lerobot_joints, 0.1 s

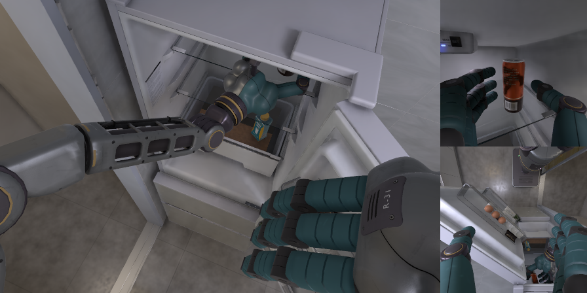R joints -23 6 0 65 -21 115 -75, 498 -243 1765, 0 0 -100, 0 100 0, 202, tips 0 -119 232, 37 116 235, 0 116 235, -37 116 235. L joints -5 46 12 88 -10 -38 71, 1064 -71 1541, 93 -36 5, -36 -93 1, 91, tips 0 61 232, 37 -58 235, 0 -58 235, -37 -58 234. Torso joints 292. Camera 404 -85 2126, 46 13 -88, 37 -93 6
{"right_j1.pos": -22.7, "right_j2.pos": 6.1, "right_j3.pos": -0.1, "right_j4.pos": 64.9, "right_j5.pos": -20.6, "right_j6.pos": 115.3, "right_j7.pos": -75.3, "right_grip.pos": 100, "right_thumb_x.pos": 0.0, "right_thumb_y.pos": -119.0, "right_thumb_z.pos": 232.1, "right_index_x.pos": 36.8, "right_index_y.pos": 116.3, "right_index_z.pos": 234.7, "right_middle_x.pos": 0.0, "right_middle_y.pos": 116.3, "right_middle_z.pos": 234.7, "right_ring_x.pos": -36.8, "right_ring_y.pos": 116.3, "right_ring_z.pos": 234.7, "left_j1.pos": -5.4, "left_j2.pos": 45.8, "left_j3.pos": 11.9, "left_j4.pos": 87.6, "left_j5.pos": -10.2, "left_j6.pos": -38.4, "left_j7.pos": 70.7, "left_grip.pos": 45, "left_thumb_x.pos": 0.0, "left_thumb_y.pos": 61.1, "left_thumb_z.pos": 232.1, "left_index_x.pos": 36.8, "left_index_y.pos": -58.1, "left_index_z.pos": 234.7, "left_middle_x.pos": 0.0, "left_middle_y.pos": -58.0, "left_middle_z.pos": 234.8, "left_ring_x.pos": -36.8, "left_ring_y.pos": -58.2, "left_ring_z.pos": 234.4, "t1.pos": 291.9}

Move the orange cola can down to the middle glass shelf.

{"right_j1.pos": -22.7, "right_j2.pos": 6.1, "right_j3.pos": -0.1, "right_j4.pos": 64.9, "right_j5.pos": -20.6, "right_j6.pos": 115.4, "right_j7.pos": -75.3, "right_grip.pos": 100, "right_thumb_x.pos": 0.0, "right_thumb_y.pos": -119.0, "right_thumb_z.pos": 232.1, "right_index_x.pos": 36.8, "right_index_y.pos": 116.3, "right_index_z.pos": 234.7, "right_middle_x.pos": 0.0, "right_middle_y.pos": 116.3, "right_middle_z.pos": 234.7, "right_ring_x.pos": -36.8, "right_ring_y.pos": 116.3, "right_ring_z.pos": 234.7, "left_j1.pos": -5.6, "left_j2.pos": 46.1, "left_j3.pos": 11.9, "left_j4.pos": 87.0, "left_j5.pos": -10.1, "left_j6.pos": -38.1, "left_j7.pos": 70.6, "left_grip.pos": 45, "left_thumb_x.pos": 0.0, "left_thumb_y.pos": 61.5, "left_thumb_z.pos": 232.1, "left_index_x.pos": 36.9, "left_index_y.pos": -57.7, "left_index_z.pos": 234.7, "left_middle_x.pos": 0.0, "left_middle_y.pos": -57.8, "left_middle_z.pos": 234.8, "left_ring_x.pos": -36.9, "left_ring_y.pos": -58.2, "left_ring_z.pos": 234.3, "t1.pos": 291.9}
